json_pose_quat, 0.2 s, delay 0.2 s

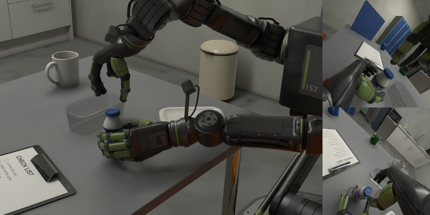R 609 -299 148, -1 2 -100, 11 -99 -2, 50, tips 15 15 124, 23 80 125, 6 79 125, -10 40 66, -21 39 59. L 613 -290 54, 5 -97 -24, -100 -5 0, 60, tips 15 -9 124, 21 -83 125, 4 -84 125, -12 -85 122, -27 -84 111. Camera 1236 392 562, -68 -59 -44, -66 75 2
{"right": {"position": [0.609, -0.299, 0.148], "rotation": [0.010, -0.998, -0.055, 0.002], "gripper": 0.050, "thumb": [0.015, 0.015, 0.124], "index": [0.023, 0.080, 0.125], "middle": [0.006, 0.079, 0.125], "ring": [-0.010, 0.040, 0.066], "little": [-0.021, 0.039, 0.059]}, "left": {"position": [0.613, -0.290, 0.054], "rotation": [0.423, 0.571, -0.544, 0.446], "gripper": 0.060, "thumb": [0.015, -0.009, 0.124], "index": [0.021, -0.083, 0.125], "middle": [0.004, -0.084, 0.125], "ring": [-0.012, -0.085, 0.122], "little": [-0.027, -0.084, 0.111]}}

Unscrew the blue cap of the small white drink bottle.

{"right": {"rotation": [0.010, -0.998, -0.055, 0.003], "ring": [-0.010, 0.040, 0.067]}, "left": {"position": [0.616, -0.327, 0.051], "rotation": [0.423, 0.572, -0.540, 0.450], "gripper": 0.046, "thumb": [0.015, -0.016, 0.124], "index": [0.021, -0.075, 0.125], "middle": [0.004, -0.076, 0.125], "ring": [-0.012, -0.077, 0.122], "little": [-0.027, -0.085, 0.109]}}
